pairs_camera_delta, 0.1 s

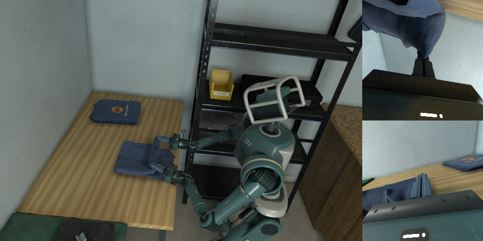R -132 108 1840, -97 -26 2, 16 -54 83, 2. L -148 249 1631, -89 -41 18, -38 48 -79, 4. Base. Camera 2025, 9 -83 -55

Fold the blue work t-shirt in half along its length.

R: position x=+2 y=+9 z=+7 rotation rx=+0.1 ry=-0.4 rz=+1.5 grip=-2 | L: position x=+3 y=+10 z=+7 rotation rx=+0.4 ry=-3.3 rz=-1.3 grip=-4 | base forward=+0 left=+0 turn_left=+0.0
